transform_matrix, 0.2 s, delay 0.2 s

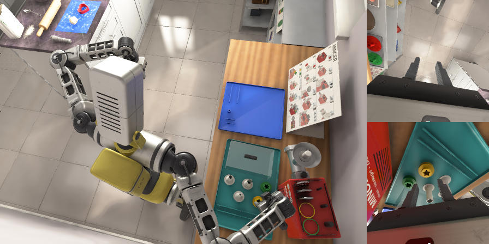R 106 -553 945, 14 22 -97, -84 54 1, 48. L 389 204 1125, 0 0 -100, -27 96 0, 40. Base. Camera -113 -379 2076, 34 25 -90, 43 -90 -9
right matrix: -0.518 -0.844 0.136 0.106 -0.814 0.536 0.223 -0.553 -0.261 0.005 -0.965 0.945; gripper: 0.048
left matrix: -0.963 -0.271 0.000 0.389 -0.271 0.963 -0.001 0.204 0.000 -0.001 -1.000 1.125; gripper: 0.040
base: 0.000 0.000 0.000

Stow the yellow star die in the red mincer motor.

right matrix: -0.519 -0.844 0.137 0.106 -0.814 0.537 0.221 -0.553 -0.261 0.003 -0.965 0.926
left matrix: -0.962 -0.271 0.000 0.389 -0.271 0.962 -0.002 0.204 0.000 -0.002 -1.000 1.125
